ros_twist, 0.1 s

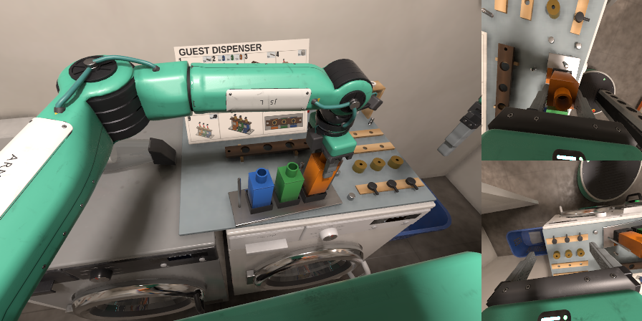R 350 -537 244, 0 0 -100, 0 100 0, 110. L 431 -278 152, 1 -11 -99, -100 -2 0, 50. Base. Camera 130 -19 567, 64 -13 -76, -20 -98 0

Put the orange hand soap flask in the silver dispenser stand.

right_twist: {linear: {x: 0.000, y: 0.000, z: 0.000}, angular: {x: 0.00, y: 0.00, z: 0.00}}
right_gripper: {position: 0.110}
left_twist: {linear: {x: 0.000, y: 0.001, z: -0.050}, angular: {x: 0.00, y: 0.00, z: 0.00}}
left_gripper: {position: 0.037}
cmd_vel: {linear: {x: 0.000, y: 0.000}, angular: {z: 0.00}}
